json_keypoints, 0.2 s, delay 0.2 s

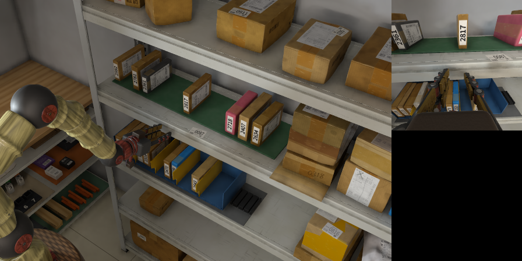R 703 26 363, 94 0 -34, 0 -100 1, 37. Base. Camera -233 -797 1483, 61 43 -67, 58 -81 0
{"arm": {"points": [589.8, 26.6, 403.4, 702.7, 54.7, 362.4, 702.6, -2.3, 362.8]}, "base": [0.0, 0.0, 0.000]}

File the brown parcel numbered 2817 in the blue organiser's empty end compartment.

{"arm": {"points": [616.5, 12.8, 493.2, 730.0, 39.7, 453.0, 729.2, -17.2, 453.0]}}
